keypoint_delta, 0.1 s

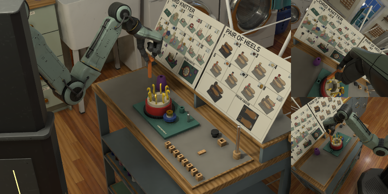R -28 945 1681, -1 100 -1, 92 1 40, 0, tips 19 44 148, 21 70 150, 9 54 75, -13 52 68. Base. Camera 1202, -3 56 83, 100 5 0

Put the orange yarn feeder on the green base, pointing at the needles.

R492556509495501499502501505t501510497i502492498m500499501r500499500 B500500500
